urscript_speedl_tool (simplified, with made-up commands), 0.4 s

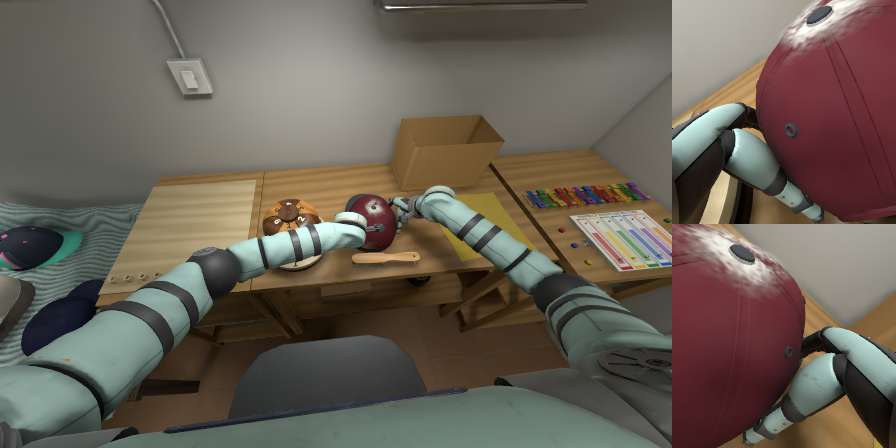R 186 589 445, -19 98 -5, -24 0 97, 81, tips 12 -11 103, 16 88 104, 3 90 105. L 42 598 396, 19 98 7, 37 0 -93, 81, tips 11 10 103, 16 -89 104, 3 -89 106. Base. Head -6 51. Camera 1428, 0 81 58, 100 -1 0

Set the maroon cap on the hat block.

right: speedl(in_tool([0.029, 0.001, -0.126, 0.00, 0.00, 0.00]), a=5)
right: rq_move(0)
right: set_thumb([0.003, 0.000, 0.000])
right: set_index([0.005, -0.001, 0.001])
right: set_middle([0.000, 0.000, 0.000])
left: speedl(in_tool([0.027, 0.001, -0.127, 0.00, 0.00, 0.00]), a=5)
left: rq_move(0)
left: set_thumb([0.003, 0.001, -0.002])
left: set_index([0.007, 0.000, 0.000])
left: set_middle([0.000, 0.000, 0.000])
set_base([0.000, 0.000, 0.000])
set_head([0.00, 0.00])
